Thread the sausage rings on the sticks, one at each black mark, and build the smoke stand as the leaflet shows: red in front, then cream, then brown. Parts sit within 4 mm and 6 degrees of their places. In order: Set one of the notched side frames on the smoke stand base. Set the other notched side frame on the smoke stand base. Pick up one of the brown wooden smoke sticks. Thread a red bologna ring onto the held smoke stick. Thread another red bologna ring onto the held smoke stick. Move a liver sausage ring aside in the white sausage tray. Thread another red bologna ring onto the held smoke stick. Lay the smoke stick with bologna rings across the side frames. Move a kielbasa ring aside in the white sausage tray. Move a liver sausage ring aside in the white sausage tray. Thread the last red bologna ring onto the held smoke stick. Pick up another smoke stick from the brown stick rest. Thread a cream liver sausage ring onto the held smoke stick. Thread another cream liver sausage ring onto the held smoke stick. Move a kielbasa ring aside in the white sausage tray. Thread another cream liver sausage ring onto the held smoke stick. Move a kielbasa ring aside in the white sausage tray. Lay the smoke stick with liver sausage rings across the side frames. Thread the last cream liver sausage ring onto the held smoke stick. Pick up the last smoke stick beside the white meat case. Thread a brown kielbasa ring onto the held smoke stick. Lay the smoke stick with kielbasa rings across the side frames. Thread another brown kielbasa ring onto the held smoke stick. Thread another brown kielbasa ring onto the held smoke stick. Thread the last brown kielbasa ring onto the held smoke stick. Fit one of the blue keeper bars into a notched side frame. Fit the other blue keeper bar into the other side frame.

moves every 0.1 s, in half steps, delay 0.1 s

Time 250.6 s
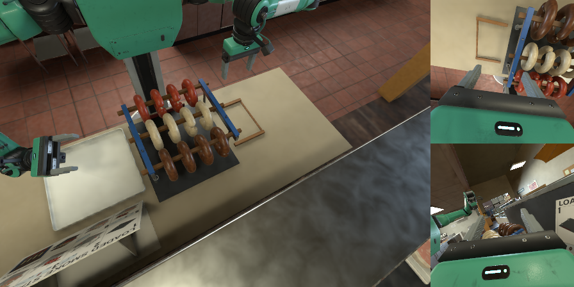C562 R415640313593463502513529405080e298611359 L530632388500600501413501451090e590597456

hold
hold
hold
hold
hold
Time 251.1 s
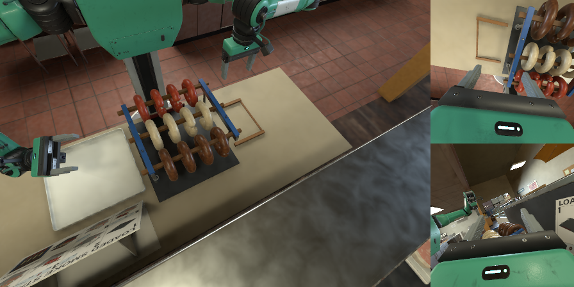C562 R415640314593463502513529405080e298611359 L530632388501600501413501451090e590597456

hold
hold
hold
hold
hold
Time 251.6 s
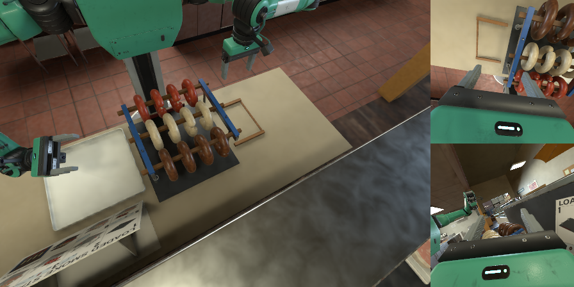C562 R415640313593463502513529405080e298611359 L530632388501600501413501451090e590597456

done
